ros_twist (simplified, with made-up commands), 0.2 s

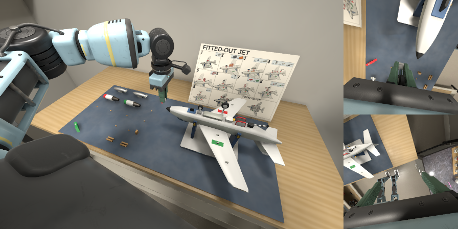R 421 -304 364, 0 0 -100, 0 -100 0, 110. L 548 272 147, 0 0 -100, -99 -12 0, 13. Base. Head 29 46. Camera 192 38 491, 61 33 -72, 48 -88 0

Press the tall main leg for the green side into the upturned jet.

right_twist: {linear: {x: 0.000, y: 0.000, z: 0.000}, angular: {x: 0.00, y: 0.00, z: 0.00}}
right_gripper: {position: 0.110}
left_twist: {linear: {x: -0.050, y: -0.230, z: 0.147}, angular: {x: 0.00, y: 0.00, z: 0.00}}
left_gripper: {position: 0.000}
cmd_vel: {linear: {x: 0.000, y: 0.000}, angular: {z: 0.00}}
head: {pan: 0.00, tilt: 0.00}
